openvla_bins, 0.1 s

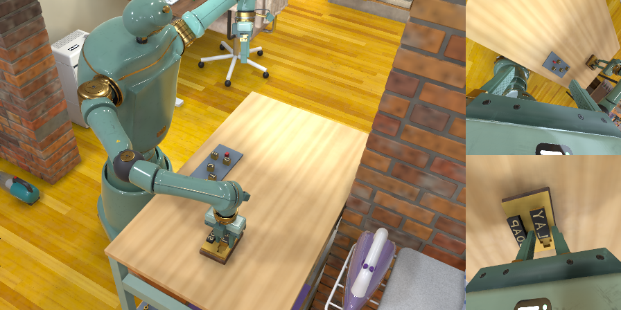R -24 257 1373, -2 71 70, 89 34 -31, 33. L 43 -347 1613, 0 93 37, -10 37 -92, 110. Base. Camera 1185, 4 -72 -70

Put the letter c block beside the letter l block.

128 127 127 128 128 128 70 128 128 128 128 128 128 255 128 128 128
